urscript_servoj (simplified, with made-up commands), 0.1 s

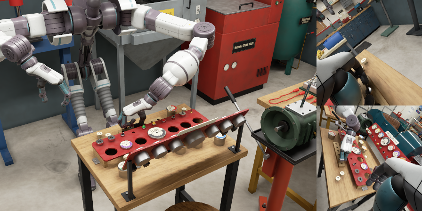R joints 132 81 -95 116 106 -61 -17, 617 -352 1071, -1 0 -100, 64 77 0, 66, tips 21 15 153, 34 101 155, 9 101 154. L joints 114 38 -104 101 119 -42 -55, 643 -25 845, -2 -11 -99, 17 98 -11, 16, tips 24 -33 134, 26 -83 135, 9 -54 93. Torso joints 418. Base. Camera 1916 -585 1806, -75 42 -51, 47 88 3
right: servoj([2.3014, 1.4176, -1.6538, 2.0305, 1.8466, -1.0638, -0.2900])
right: rq_move(114)
right: set_thumb([0.021, 0.015, 0.153])
right: set_index([0.034, 0.101, 0.155])
right: set_middle([0.009, 0.101, 0.154])
left: servoj([1.9935, 0.6584, -1.8201, 1.7619, 2.0777, -0.7315, -0.9683])
left: rq_move(222)
left: set_thumb([0.024, -0.033, 0.134])
left: set_index([0.026, -0.083, 0.135])
left: set_middle([0.009, -0.054, 0.093])
set_torso([0.418])
set_base([0.000, 0.000, 0.0000])

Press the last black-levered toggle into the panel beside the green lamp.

right: rq_move(115)
right: set_index([0.034, 0.100, 0.155])
left: rq_move(233)
left: set_thumb([0.024, -0.037, 0.134])
left: set_index([0.027, -0.079, 0.135])
set_base([0.000, 0.000, 0.0001])
